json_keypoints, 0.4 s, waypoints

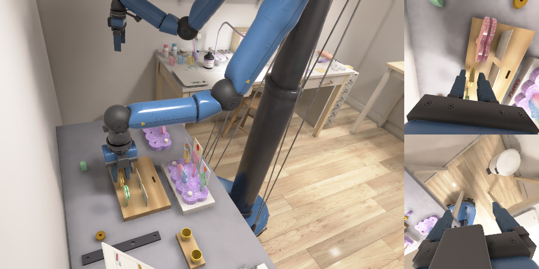R 539 -374 249, 0 0 -100, -14 -99 0, 94. L 514 289 76, 0 0 -100, -97 -26 0, 28. Base. Camera 464 910 742, -23 -76 -61, -97 18 14
{"right": {"points": [539.4, -374.7, 368.6, 547.2, -317.9, 248.7, 531.3, -430.8, 248.4]}, "left": {"points": [513.6, 289.4, 196.0, 490.4, 283.2, 76.0, 537.1, 295.5, 76.1]}, "base": [0.0, 0.0, 0.000]}

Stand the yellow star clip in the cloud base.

{"right": {"points": [540.1, -374.3, 368.0, 547.5, -317.7, 248.0, 532.4, -430.7, 247.9]}, "left": {"points": [514.3, 289.2, 196.4, 502.9, 286.3, 76.4, 524.6, 292.1, 76.3]}, "base": [-0.1, 0.1, 0.000]}
